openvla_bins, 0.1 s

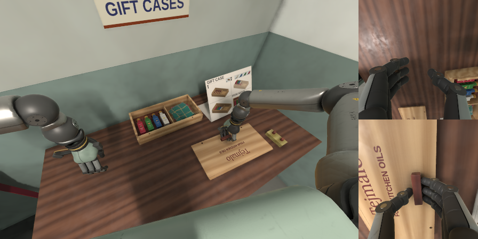R 302 108 819, -2 64 77, -39 -71 58, 19, tips 0 -20 145, 23 15 147, 0 17 146, -23 17 147. L -332 176 544, 1 64 77, -21 -75 63, 39, tips 0 30 145, 23 -28 147, 0 -27 147, -23 -28 146. Base. Head -12 50. Camera 1541, 0 -64 -77

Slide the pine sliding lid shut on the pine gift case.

128 128 128 128 128 128 2 128 124 128 128 128 128 128 126 128 128 126 128 128 128 128 128 128 128 80 128 128 128 128 128 128 128 128 128 128 128 128 128 128 128 128 128
